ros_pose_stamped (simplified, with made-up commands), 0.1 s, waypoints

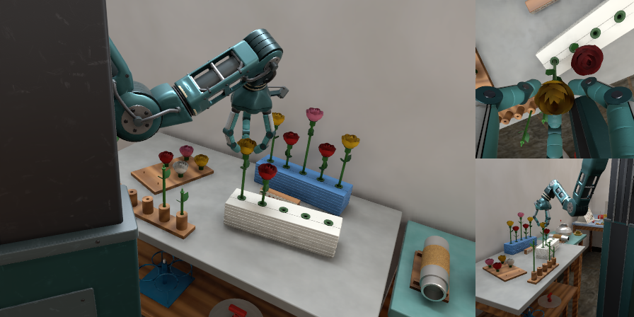R 151 -420 224, 0 0 -100, -94 33 -1, 37, tips 0 -28 152, 24 14 152, -23 13 151. Base. Camera -537 -71 583, 80 -38 -46, -39 -92 8
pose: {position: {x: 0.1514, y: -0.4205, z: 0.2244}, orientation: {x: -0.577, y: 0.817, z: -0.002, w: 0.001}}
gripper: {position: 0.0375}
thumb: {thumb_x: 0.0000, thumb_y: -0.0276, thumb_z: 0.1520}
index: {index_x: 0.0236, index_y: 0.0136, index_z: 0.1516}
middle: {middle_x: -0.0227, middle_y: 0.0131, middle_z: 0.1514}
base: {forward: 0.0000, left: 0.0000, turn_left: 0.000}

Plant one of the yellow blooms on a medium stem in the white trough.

pose: {position: {x: 0.1513, y: -0.4208, z: 0.2178}, orientation: {x: -0.576, y: 0.817, z: -0.001, w: 0.002}}
gripper: {position: 0.0354}
thumb: {thumb_x: 0.0000, thumb_y: -0.0286, thumb_z: 0.1520}
index: {index_x: 0.0246, index_y: 0.0137, index_z: 0.1516}
middle: {middle_x: -0.0237, middle_y: 0.0131, middle_z: 0.1514}
